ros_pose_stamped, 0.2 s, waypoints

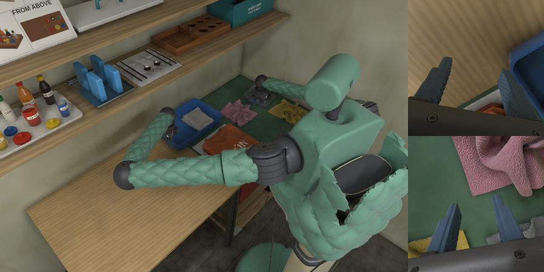R 867 -366 87, 3 1 -100, 96 28 3, 39. L 744 354 182, 0 -1 -100, 84 -54 1, 58. Base. Camera -409 772 1440, 62 -34 -71, -48 -88 0
right_pose: {position: {x: 0.8674, y: -0.3663, z: 0.0873}, orientation: {x: 0.598, y: 0.801, z: 0.012, w: 0.010}}
right_gripper: {position: 0.0392}
left_pose: {position: {x: 0.7445, y: 0.3541, z: 0.1816}, orientation: {x: 0.877, y: 0.481, z: -0.001, w: 0.004}}
left_gripper: {position: 0.0579}
base: {forward: 0.0000, left: 0.0000, turn_left: 0.000}

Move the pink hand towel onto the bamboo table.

left_pose: {position: {x: 0.7476, y: 0.3501, z: 0.1809}, orientation: {x: 0.877, y: 0.481, z: -0.002, w: 0.005}}
base: {forward: 0.0000, left: -0.0001, turn_left: 0.000}
